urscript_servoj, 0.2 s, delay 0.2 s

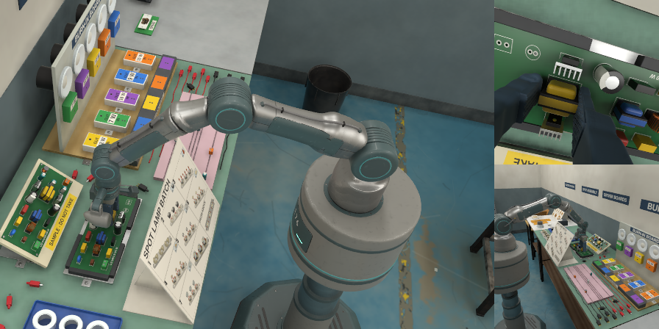R joints 10 67 67 0 45 11, 709 -120 39, 0 0 -100, 36 93 0, 41. Torso joints 277. Base. Camera 771 1005 1523, -25 -64 -73, -96 22 15
servoj([0.1765, 1.1745, 1.1690, 0.0048, 0.7928, 0.1924])
rq_move(138)
set_torso([0.277])
set_base([0.000, 0.000, 0.0000])

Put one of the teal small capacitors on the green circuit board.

servoj([0.1781, 1.1211, 1.1987, 0.0046, 0.8158, 0.1910])
set_base([0.000, 0.000, 0.0001])
